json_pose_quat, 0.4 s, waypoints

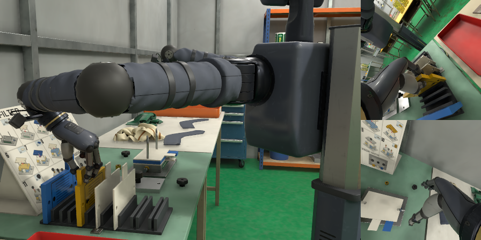R 659 86 221, -19 2 -98, 85 51 -16, 96, tips 15 -12 123, 21 106 124, 4 106 125, -13 107 122, -28 104 102. L 275 508 124, 12 -12 -99, 72 69 0, 6, tips 15 -35 124, 23 -56 126, 7 -56 125, -10 -42 57, -21 -39 53. Base. Camera -500 791 398, 79 -59 -17, -59 -80 1
{"right": {"position": [0.659, 0.086, 0.221], "rotation": [0.090, -0.495, -0.863, 0.040], "gripper": 0.096, "thumb": [0.015, -0.012, 0.123], "index": [0.021, 0.106, 0.124], "middle": [0.004, 0.106, 0.125], "ring": [-0.013, 0.107, 0.122], "little": [-0.028, 0.104, 0.102]}, "left": {"position": [0.275, 0.508, 0.124], "rotation": [0.078, 0.390, 0.917, -0.033], "gripper": 0.006, "thumb": [0.015, -0.035, 0.124], "index": [0.023, -0.056, 0.126], "middle": [0.007, -0.056, 0.125], "ring": [-0.010, -0.042, 0.057], "little": [-0.021, -0.039, 0.053]}, "base": [0.000, 0.000, 0.000]}

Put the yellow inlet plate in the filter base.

{"right": {"rotation": [0.090, -0.496, -0.863, 0.040]}, "left": {"position": [0.273, 0.509, 0.138], "rotation": [0.080, 0.390, 0.917, -0.032], "gripper": 0.000, "thumb": [0.021, -0.074, 0.102], "index": [0.019, -0.034, 0.115], "middle": [0.005, -0.038, 0.114], "ring": [-0.010, -0.042, 0.056], "little": [-0.020, -0.038, 0.054]}, "base": [0.000, 0.000, -0.001]}
